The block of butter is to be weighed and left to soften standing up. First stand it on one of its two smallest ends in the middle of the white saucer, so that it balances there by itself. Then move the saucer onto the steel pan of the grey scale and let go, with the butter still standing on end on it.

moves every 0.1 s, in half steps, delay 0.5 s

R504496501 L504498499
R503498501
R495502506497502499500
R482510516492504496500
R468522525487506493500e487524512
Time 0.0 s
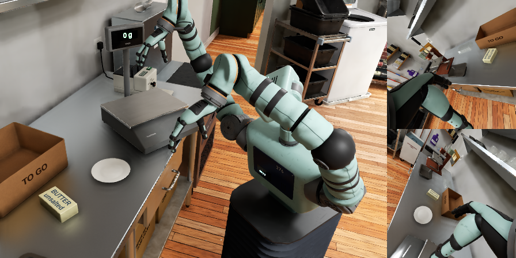C532 R473606524500600500419500442081t513490603i518589604m503590605e518621572 L507616419500600500581500558081t513510603i518411604m503410605e586600397

R453534530485510492500e484532516 L503496501
R441546527484510490500e474542512
R433560519483508486500e464550507
R423574503483506485500
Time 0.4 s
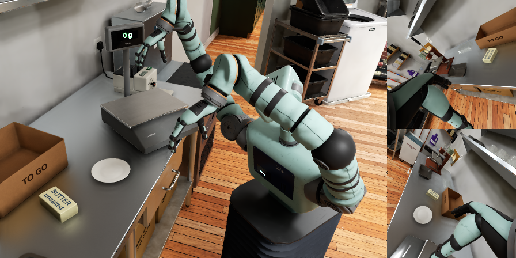C532 R471607525501600498418500443081t513490603i518589604m503590605e517622573 L507617419500600500581500558081t513510603i518411604m503410605e586600397

R417584482485504486500e450556486
R416590459488500487500e441556472
R423590428494496487500e436548455
R429586401500492492500e435538441
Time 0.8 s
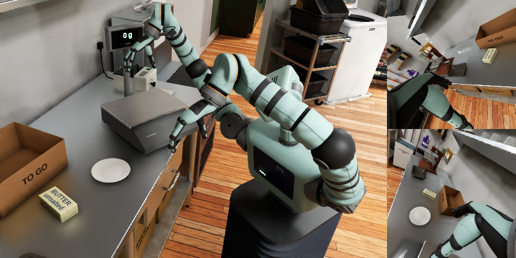C532 R459617531508599486414500448081t513490603i518589604m503590605e513629576 L507616419500600500581500558081t513510603i518411604m503410605e586600397

R443574379506488498500e440524429
R458560365512486505500e444512415
R471544360516484510500e454496412 Le497500503
R483528365517482515500e464482411 Le495502506
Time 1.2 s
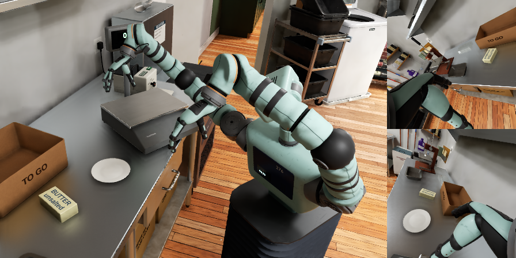C532 R440636524520595475414505449081t513490603i518589604m503590605e502641573 L506616419500600500581500558081t513510603i518411604m503410605e586600397

R493514377519482521500e475474414 Le497504503
R499500391520484525500e486468421
R505490408519488526500e493466431 Le491508497
R507484429516490524500e499468444
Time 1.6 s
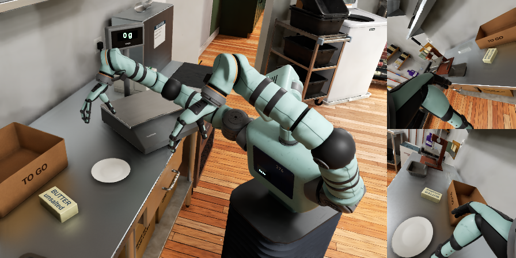C532 R428653497524596484420510441081t513490603i518589604m503590605e489646558 L506616419500600500581500558081t513510603i518411604m503410605e586599397

R504484446512492519500e502474453
R503484463509494514500e501480462
R505490482505496509500e499492477
hold
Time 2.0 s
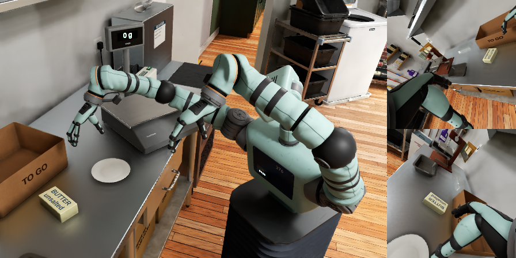C532 R425656472510599501427508433081t513490603i518589604m503590605e483641539 L506616419500600500581500558081t513510603i518411604m503410605e587599398

hold
R504494501
hold
R504496499
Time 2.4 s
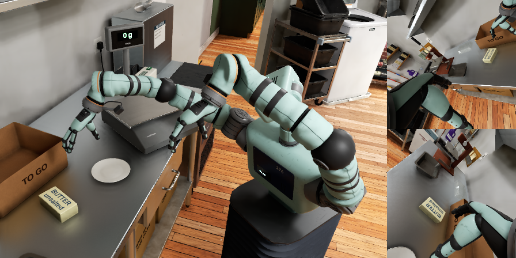C532 R425654461497599511429506429081t513490603i518589604m503590605e483634530 L507616419500600500581500558081t513510603i518411604m503411605e586600397

hold
R501500497503500501500
R500506492503500503500
R495514478505498509500
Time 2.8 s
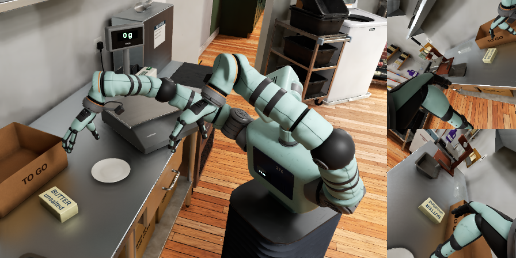C532 R425653461496599511430505429081t513490603i518589604m503590605e484634529 L506616419500600500581500558081t513510603i518411604m503410605e586600397

R489526464509494514500
R482538449512492517500
R476548438515492521500
R473554435516492524500
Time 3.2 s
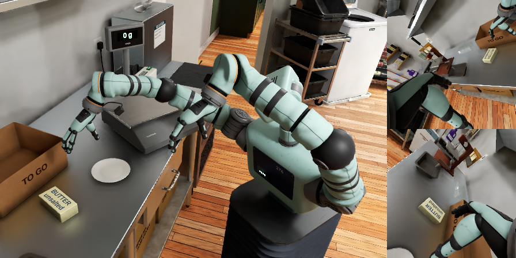C532 R425654461496599512430505429081t513490603i518589604m503590605e484634529 L507616419500600500581500558081t513510603i518411604m503410605e586600397

R473556435517492526500
R475556441514492525500
R477552453512492519500
R482548468509494514500
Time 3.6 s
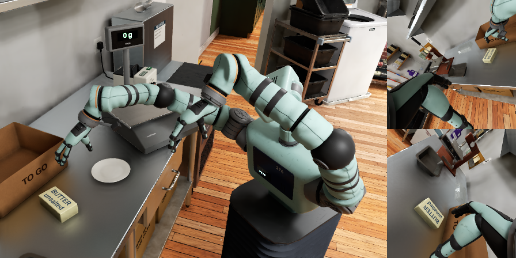C532 R420662452485597519433503426081t513490603i518589604m503590605e482637522 L507616419500600500581500558081t513510603i518411604m503411605e586600397

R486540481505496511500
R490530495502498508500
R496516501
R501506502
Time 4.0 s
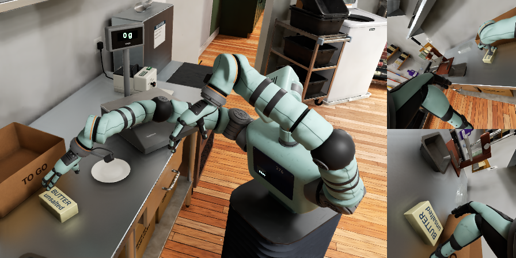C532 R413674439467590528437501423081t513490603i518589604m503590605e482643508 L506616419500600500581500558081t513510603i518411604m503410605e586600397

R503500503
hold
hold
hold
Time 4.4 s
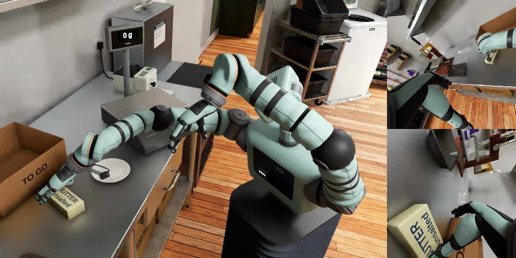C532 R409683435461587531439500421081t513490603i518589604m503590605e482648501 L507616419500600500581500558081t513510603i518411604m503410605e586600397

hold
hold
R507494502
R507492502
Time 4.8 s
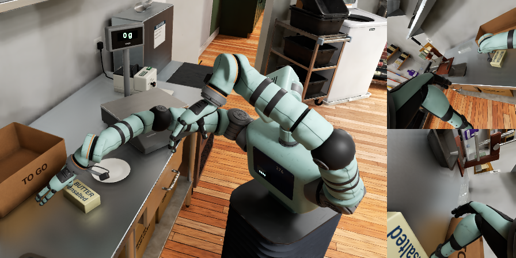C532 R409684435460587531439500421081t513490603i518589604m503590605e482649502 L507616419500600500581500558081t513510603i518411604m503410605e586600397

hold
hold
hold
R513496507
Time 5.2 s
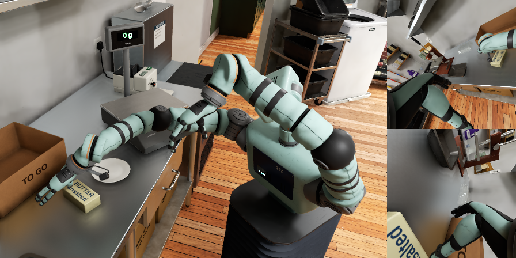C532 R409684435460587531439500421081t513490603i518589604m503590605e482649502 L507616419500600500581500558081t513510603i518411604m503410605e586600397

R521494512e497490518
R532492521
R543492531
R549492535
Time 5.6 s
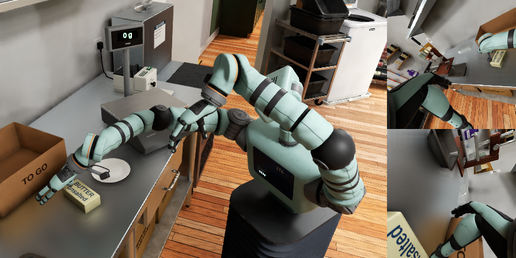C532 R409683436460587531439500421081t513490603i518589604m503590605e482649502 L507616419500600500581500558081t513510603i518411604m503410605e586600397

R549492535502498499500
R541500529
R530510522
R518522511499500498500
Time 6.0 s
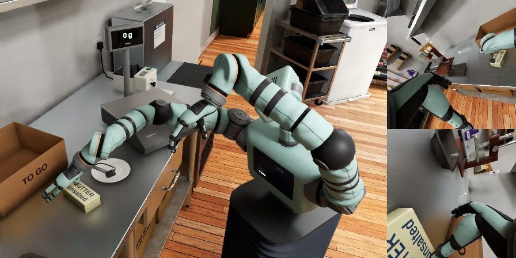C532 R415683440460586531439500421081t513490603i518589604m503590605e480646511 L507616419500600500581500558081t513510603i518411604m503410605e586600397

R509532503
R504534499
R502530499
R502522499
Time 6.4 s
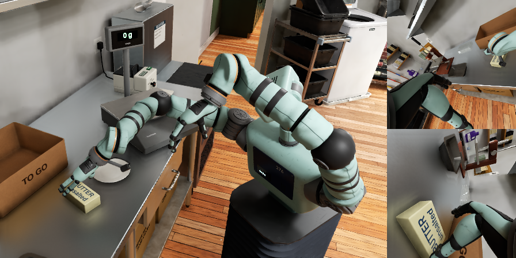C532 R423683446459586531439500420081t513490603i518589604m503590605e480644520 L507616419500600500581500558081t513510603i518411604m503410605e586600397

R504512499
R504504501
hold
hold
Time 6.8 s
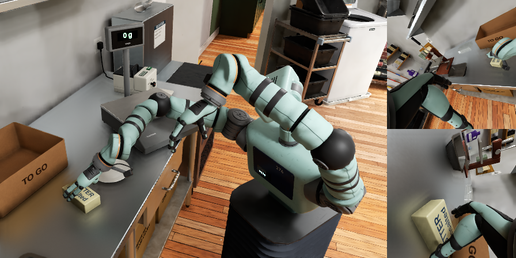C532 R424690447460586531439500420081t513490603i518589604m503590605e480646523 L506616419500600500581500558081t513510603i518411604m503410605e586600397

R502496499
Rt500502501i500498501m500497500
Rt500505501i500495501m500495500
Rm500495500
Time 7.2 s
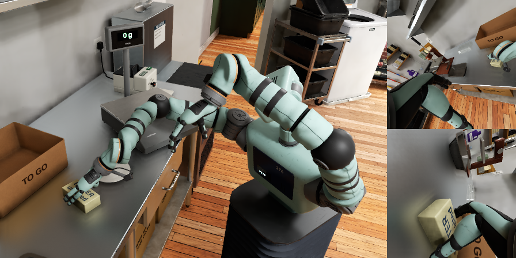C532 R424694447460586530439500420081t513490603i518589604m503590605e479648523 L507616419500600500581500558081t513510603i518411604m503410605e586600397

Rt500506500i500495500m500495500
Rt500506500i500495500m500495500
Rt500506500i500495500m500495500
Rt500506500i500495500m500495500
